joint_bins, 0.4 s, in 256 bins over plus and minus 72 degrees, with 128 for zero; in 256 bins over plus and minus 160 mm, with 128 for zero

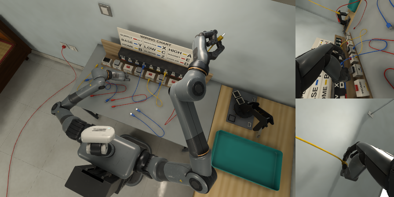R joints -13 137 61 94 72 -47 -17, 547 -257 1635, 81 -58 -4, 57 79 23, 1, tips 17 32 108, 25 54 109, 6 45 63, -14 43 56. L joints 8 58 -6 133 68 -59 -40, 535 198 1006, 54 0 -84, -23 96 -15, 15, tips 18 -24 108, 26 -68 109, 6 -43 74, -13 -40 66. Torso joints 646. Base. Camera 95 -193 2108, 31 14 -94, 41 -91 0

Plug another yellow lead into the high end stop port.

126 134 132 115 137 128 118 0 129 133 125 128 124 124 128 128 128 128 128 128 128 128 128 128 128 128 128 41 128 128 128 128 128 128 128 128 128 128 128 128 128 128 128 128
